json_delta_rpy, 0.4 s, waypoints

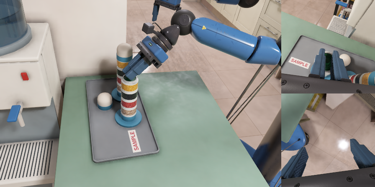R 534 -105 192, 7 5 -100, 97 -24 6, 94. L 514 359 202, 54 54 -64, 71 -71 0, 16. Base. Camera 285 931 625, 24 -74 -63, -93 -35 6

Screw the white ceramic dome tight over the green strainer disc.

{"left": {"position": {"x": 0.3, "y": -1.0, "z": 22.0}, "rotation": {"roll": -1.8, "pitch": -1.2, "yaw": 1.5}, "grip": 0.60}}
